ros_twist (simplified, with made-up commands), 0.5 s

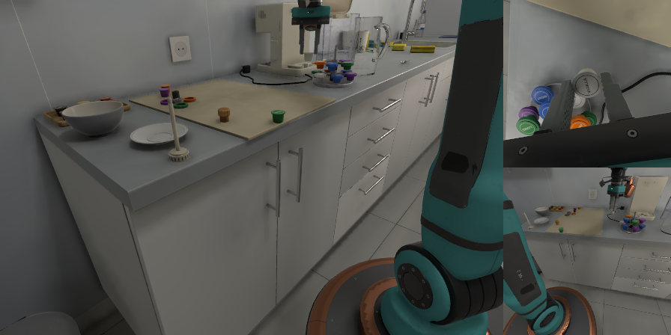R 565 -372 979, 0 0 -100, 91 43 0, 33. Camera 109 511 1085, 55 -69 -47, -79 -61 -3

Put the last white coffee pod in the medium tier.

twist: {linear: {x: 0.008, y: -0.227, z: -0.004}, angular: {x: 0.00, y: 0.00, z: 0.00}}
gripper: {position: 0.031}
